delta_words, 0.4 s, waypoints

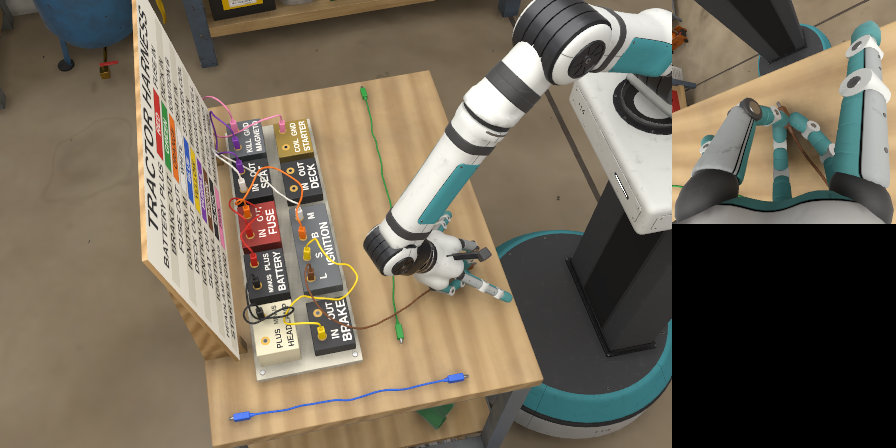R 185 1150 650, 58 76 29, -68 64 -34, 5, tips 0 -5 138, 100 -32 140, 12 6 142, -11 6 142, -101 -33 139. Base. Camera 1171, -4 84 55, 100 5 0

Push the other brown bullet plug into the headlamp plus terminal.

R up 1 ccw 1 open 8t500489506i497501502m498506502r503506502l506502503 B500500500
